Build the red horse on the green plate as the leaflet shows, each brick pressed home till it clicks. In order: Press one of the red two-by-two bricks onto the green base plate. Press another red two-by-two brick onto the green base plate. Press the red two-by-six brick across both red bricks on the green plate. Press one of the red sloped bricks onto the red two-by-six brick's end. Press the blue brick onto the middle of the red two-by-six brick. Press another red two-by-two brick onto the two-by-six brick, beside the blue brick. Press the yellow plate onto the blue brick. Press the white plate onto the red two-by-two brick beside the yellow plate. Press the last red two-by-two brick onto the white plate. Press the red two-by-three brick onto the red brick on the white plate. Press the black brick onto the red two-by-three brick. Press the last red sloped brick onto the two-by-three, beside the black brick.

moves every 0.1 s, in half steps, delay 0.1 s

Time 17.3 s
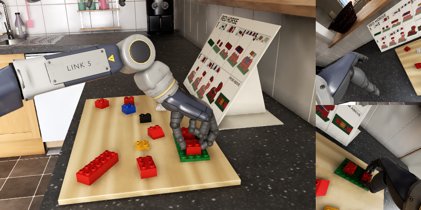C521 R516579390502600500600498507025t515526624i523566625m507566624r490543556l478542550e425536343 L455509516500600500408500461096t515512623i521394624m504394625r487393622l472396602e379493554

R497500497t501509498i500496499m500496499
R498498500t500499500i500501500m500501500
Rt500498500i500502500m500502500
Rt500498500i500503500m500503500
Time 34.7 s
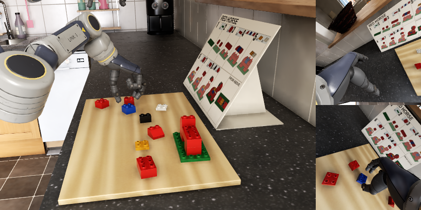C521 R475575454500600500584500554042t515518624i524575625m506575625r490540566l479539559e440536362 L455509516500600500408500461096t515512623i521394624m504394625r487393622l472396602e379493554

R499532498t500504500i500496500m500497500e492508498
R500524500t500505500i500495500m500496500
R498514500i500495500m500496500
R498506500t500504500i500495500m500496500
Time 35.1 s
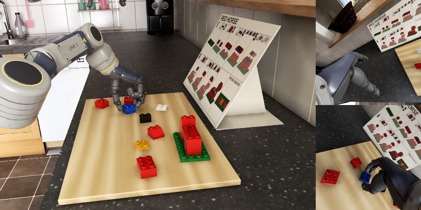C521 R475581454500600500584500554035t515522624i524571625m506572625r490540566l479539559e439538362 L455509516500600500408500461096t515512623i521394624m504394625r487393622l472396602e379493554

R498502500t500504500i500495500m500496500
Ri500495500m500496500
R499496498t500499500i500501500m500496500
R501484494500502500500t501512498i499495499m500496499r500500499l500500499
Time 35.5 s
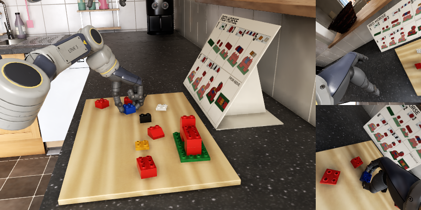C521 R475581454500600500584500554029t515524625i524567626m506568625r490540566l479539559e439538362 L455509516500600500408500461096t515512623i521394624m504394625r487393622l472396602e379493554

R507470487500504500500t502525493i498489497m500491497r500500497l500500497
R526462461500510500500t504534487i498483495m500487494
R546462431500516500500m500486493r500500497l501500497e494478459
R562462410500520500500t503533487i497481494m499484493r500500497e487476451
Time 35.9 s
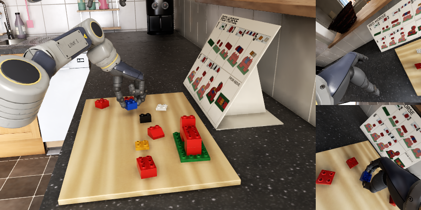C521 R479575448500600500587500549025t515527624i524567625m506567625r490540563l479539557e438535357 L455509517500600500408500461096t515512623i521394624m504394625r487393622l472396602e379493554

R568462402500524500500t503532488i497481494l501501498e485476453
R571462398500526500500r500500497l500500498e486476457
R571462400500524500500e489476462
R570466400498524500500r500501497l500500498e491476469
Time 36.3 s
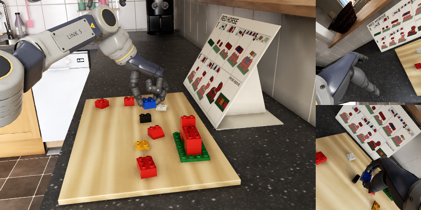C521 R497566423500600500595500530025t515527624i524567625m506567625r490540559l479540554e435529347 L455509516500600500408500461096t515512623i521394624m504394625r487393622l472396602e379493554

R571470400499526498500e492476473
R567480406500524498500e493482480
R561492414500522500500r500501498l500501499e497488489
R542502438500516500500e499494496
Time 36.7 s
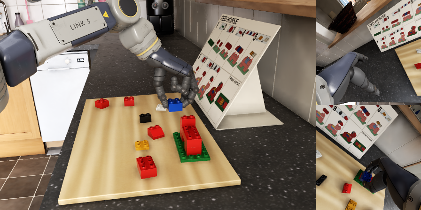C521 R510561405500600500599500514025t515527624i524567625m506567625r490541558l479540552e433525342 L455509516500600500408500461096t515512623i521394624m504394625r487393622l472396602e379493554

R520506468500508500500
R507502487r499501499l500501499
R499498498499500498500
R496498501499500498500
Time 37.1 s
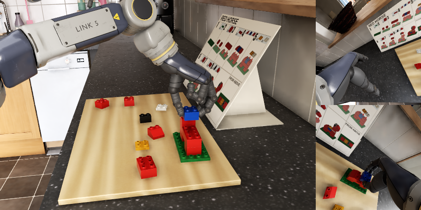C521 R515562398499600500600501509025t515527624i524567625m506567625r490542556l478541551e432525342 L455509516500600500408500461096t515512623i521394624m504394625r487393622l472396602e379493554

hold
hold
R498504500502502500500
R496510499
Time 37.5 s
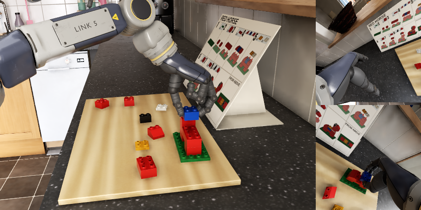C521 R515563398500600500600500508025t515527624i524567625m506567625r490542556l478542551e432526342 L455509516500600500408500461096t515512623i521394624m504394625r487393622l472396602e379493554

R496520499
R498528501500500498500
R498524501
R498516501
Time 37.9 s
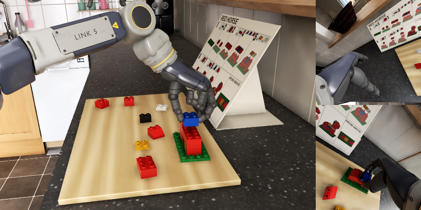C521 R515568398500600501600500508025t515527624i524567625m506567625r490542556l478542551e431529342 L455509516500600500408500461096t515512623i521394624m504394625r487393622l472396602e379493554

R498510501
R498506501
R496510501
R496518499
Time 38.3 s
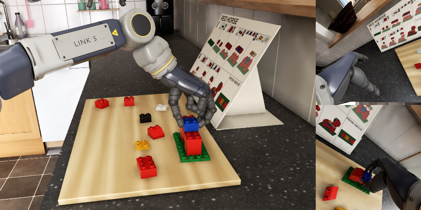C521 R515569398501600501600499508025t514527624i524567625m506567625r490542556l478542551e430530343 L455509516500600500408500461096t515512623i521394624m504394625r487393622l472396602e379493554

R498524500
R498526500
hold
hold
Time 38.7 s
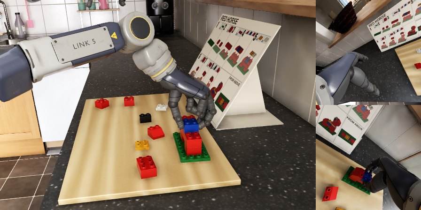C521 R515570398502600501600498508025t514527624i524567625m506567624r490542556l478542551e430531343 L454509516500600500408500461096t515512623i521394624m504394625r487393622l472396602e379493554

hold
R496512499t502518495i499491498m500492498e502496499
R496500499t500501500i500501500m500500501
R496500499t500499500i500502500m500501500
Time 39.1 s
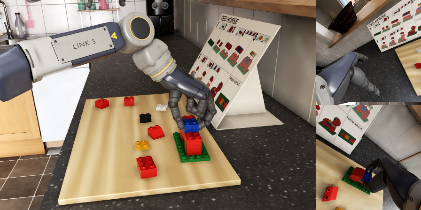C521 R515570398501600501600499508026t514526624i524567625m506567625r490542556l478542551e430530342 L455509516500600500408500461096t515512623i521394624m504394625r487393622l472396602e379493554

R496500501t500498500i500503500m500503500
Rt500497500i500504500m500504500
Rt500495500i500504500m500505500r500499502l500499501
Rt501497500m500503500r500498506l501497503
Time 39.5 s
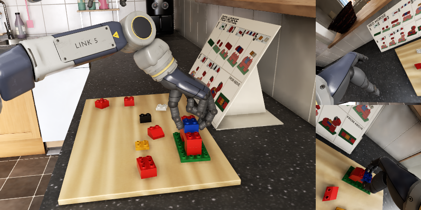C521 R515570398501600501600499508034t514522624i524571625m506571625r490542556l478542551e430530342 L455509516500600500408500461096t515512623i521394624m504394625r487393622l472396602e379493554

R498496500t501497500i500503500m500503500r500499505l501498505
R498484500i500503500l501499503
R495470505r500500502l500500502
R486464521r500500502l500500502
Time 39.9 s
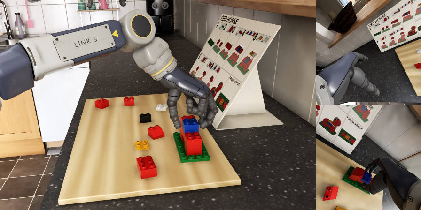C521 R515568398501600501600499508041t515519624i524575625m506575625r490541561l478539555e431528342 L455509516500600500408500461096t515512623i521394624m504394625r487393622l472396602e379493554

R475466541
R458480568m501501500r500500502l501500502e524494520
R446496590500498500500r500500502l501500502e527502532
R442508599r500500502e529510542
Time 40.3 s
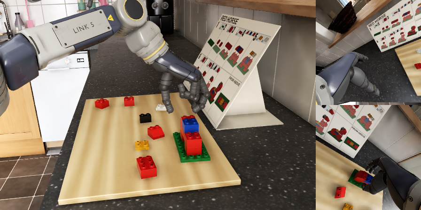C521 R508563410501600501600499508042t515519624i524575625m506575625r490541564l479539558e435528346 L455509516500600500408500461096t515512623i521394624m504394625r487393622l472396602e379493554

R440514600l500500502e530512551
R440516600r500499501l500500501e533512558
R440516600500498502500e533512566
R440516598e531512572
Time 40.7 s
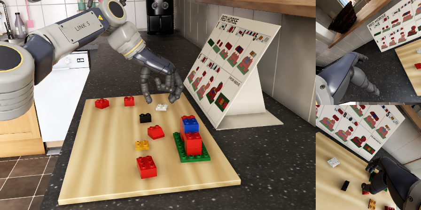C521 R496566432501600501600499508042t515518624i524575625m507576625r490540566l478539560e442531358 L455509516500600500408500461096t515512623i521394624m504394625r487393622l472396602e379493554

R440516598e530510578
R440518598e526508585
R441516596498498500500e521506588
R446514590e514504584
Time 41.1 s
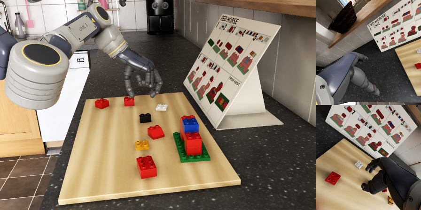C521 R483570454500600500600500509042t515518624i524575625m507576625r490540566l478539560e448532377 L455509516500600500408500461096t515512623i521394624m504394625r487393622l472396602e379493554

R454512577e508502576
R466508551e503502552
R481504526e501502527
R491502510
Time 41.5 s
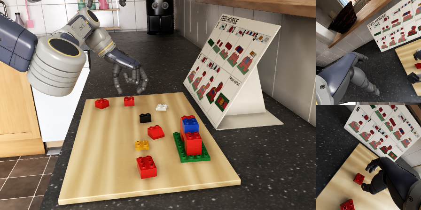C521 R474573469500600499600500510042t515518624i524575625m507576625r490540566l478539560e449533389 L455509517500600500408500461096t515512623i521394624m504394625r487393622l472396602e379493554

hold
hold
hold
R499510498
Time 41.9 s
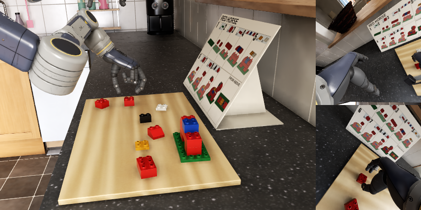C521 R473573470500600500600500510042t515518624i524575625m507576625r490540566l478539560e449533389 L455509516500600500408500461096t515512623i521394624m504394625r487393622l472396602e379493554

R500522498
R500530498
R501530496t500504500i500495500m500496500
R499524498t500505500m500495500
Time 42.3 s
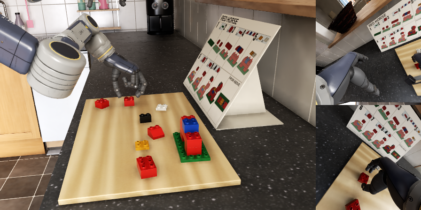C521 R474578470500600500600500510042t515519624i524575625m507576625r490540566l478539560e447536389 L455509516500600500408500461096t515512623i521394624m504394625r487393622l472396602e379493554

R499516498t500505500i500494500
Rt500504500i500494500m500495500
Rt500504500i500494500m500495500
Rt500499500i500499500m500495500
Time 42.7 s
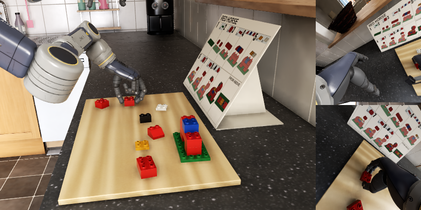C521 R474581470500600500600500510030t515524625i524568626m507569625r490540566l478539560e446537388 L455509516500600500408500461096t515512623i521394624m504394625r487393622l472396602e379493554

R499496498t500501500i499498500m499500500
R499486496t501515496i499493498m499495498r500500499l500500499
R503472486t502528492i498487496m499490496r500500497l501500497e509486490
R518468463t504535487i498482494m500485494e509484465
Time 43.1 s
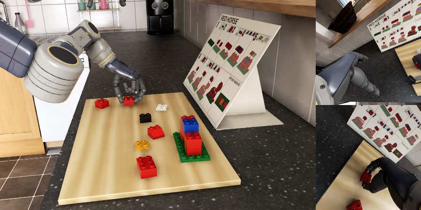C521 R474579469500600500599500510027t515525624i524567626m506567625r490540565l478539559e447535387 L455509516500600500408500461096t515512623i521394624m504394625r487393622l472396602e379493554

R533470434r500500497l501501497e501488440
R545472410i497481493m499484493r500500497l501501497e491492419
R551472397e485490412
R554472394r500501497l500500498e481488413
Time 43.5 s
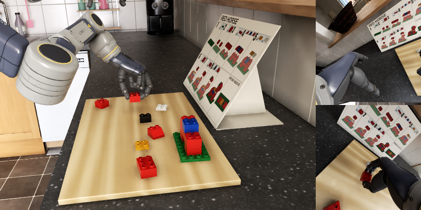C521 R482573454500600500600500510025t515526624i524566625m506567625r490540561l479540555e445533371 L455509516500600500408500461096t515512623i521394624m504394625r487393622l472396602e379493554

R553472396e475486417
R553472396500502500500i498481494m500485494r500501497l500500498e472484425
R553472396e471482433
R553474396e470482439
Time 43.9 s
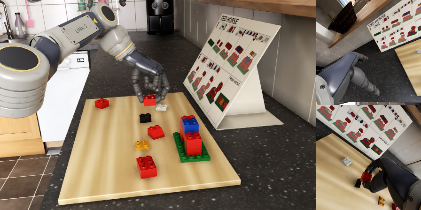C521 R495567430500600500600500509025t515526624i523566625m506567625r490541558l479540553e439530353 L455509516500600500408500461096t515512623i521394624m504394625r487393622l472396602e379493554

R553474396t504533487r500501499l500501499e471482445
R554478394e472482454
R553486396500502500500e475484461
R549494403r500501499l500501499e479488470
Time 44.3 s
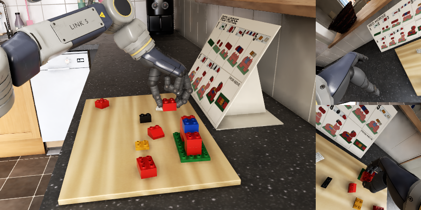C521 R509562404500600500600500509025t515526624i523566626m506567625r490542557l478541552e432526342 L455509516500600500408500461096t515512623i521394624m504394625r487393622l472396602e379493554

R544498414e483492479
R529502441e490496489
R514504470e495498495
R505502489
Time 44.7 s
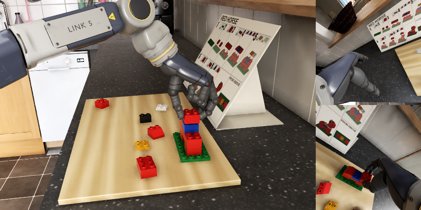C521 R516562391500600500600500509025t515526624i523566626m506567625r490543556l478542551e429525338 L455509516500600500408500461096t515512623i521394624m504394625r487393622l472396602e379493554

hold
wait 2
R496498501
hold
R496504499502502499500
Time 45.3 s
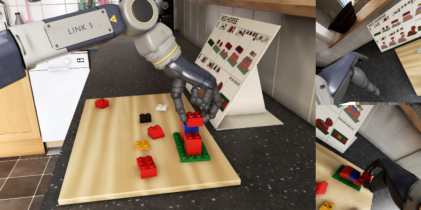C521 R516562390500600500600500508025t515526624i523566626m506567625r490543556l478542551e429525338 L455509516500600500408500461096t515512623i521394624m504394625r487393622l472396602e379493554

R496510499504504499500
R498520500
R498528501502500500500
R497526503
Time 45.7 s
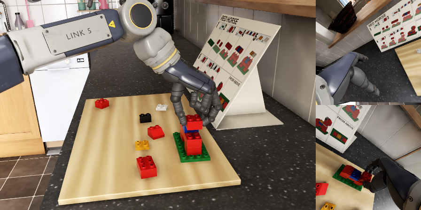C521 R516566390500600502600500507025t515526624i523566626m506567625r490543556l478542551e428528339 L455509516500600500408500461096t515512623i521394624m504394625r487393622l472396602e379493554

R498516501
R498508501
R498506501
R498510501
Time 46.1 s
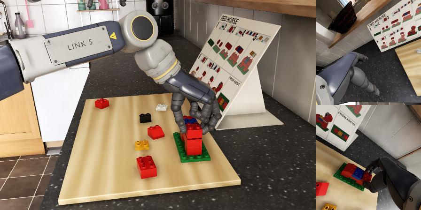C521 R516569390500600503600500507025t515526624i523566626m506567625r490543556l478542551e427529339 L455509516500600500408500461096t515512623i521394624m504394625r487393622l472396602e379493554

R498518500
R498524500
R498524500
R496526499
